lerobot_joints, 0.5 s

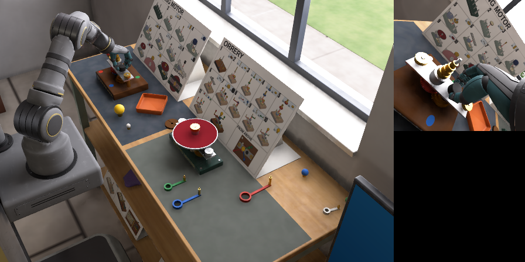R joints -35 45 24 84 -68 47 94, 453 388 93, 0 0 -100, 100 3 0, 20, tips 13 22 105, 20 55 105, 5 55 105. Torso joints 529. Base. Camera -42 -1007 1043, 38 64 -66, 86 -52 0
{"j1.pos": -35.0, "j2.pos": 44.9, "j3.pos": 24.2, "j4.pos": 84.4, "j5.pos": -67.5, "j6.pos": 47.2, "j7.pos": 93.8, "grip.pos": 25, "thumb_x.pos": 12.6, "thumb_y.pos": 22.3, "thumb_z.pos": 104.7, "index_x.pos": 19.5, "index_y.pos": 55.3, "index_z.pos": 105.1, "middle_x.pos": 5.0, "middle_y.pos": 54.9, "middle_z.pos": 105.5, "t1.pos": 528.6, "forward.pos": 0.0, "left.pos": 0.0, "turn_left.pos": 0.0}

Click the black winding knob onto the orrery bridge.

{"j1.pos": -36.1, "j2.pos": 47.2, "j3.pos": 22.7, "j4.pos": 84.3, "j5.pos": -69.4, "j6.pos": 45.7, "j7.pos": 96.3, "grip.pos": 5, "thumb_x.pos": 14.5, "thumb_y.pos": 46.6, "thumb_z.pos": 95.4, "index_x.pos": 18.5, "index_y.pos": 45.3, "index_z.pos": 102.1, "middle_x.pos": 5.1, "middle_y.pos": 42.9, "middle_z.pos": 100.5, "t1.pos": 528.5, "forward.pos": 0.1, "left.pos": -0.1, "turn_left.pos": 0.0}
